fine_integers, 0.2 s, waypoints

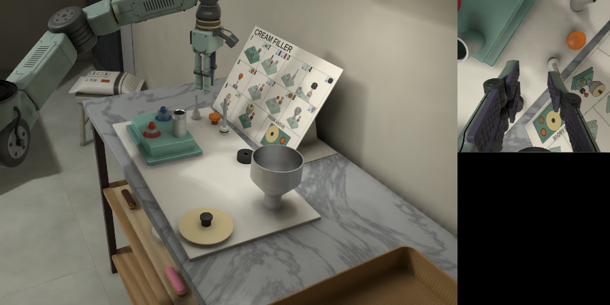R 778 -8 188, 0 -1 -100, 92 39 -1, 32. Camera 79 -909 664, 56 64 -53, 77 -64 5
77818,-849,18798,17340,26178,-127,3204

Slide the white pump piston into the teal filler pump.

82235,-1610,17536,17310,26140,14,3205
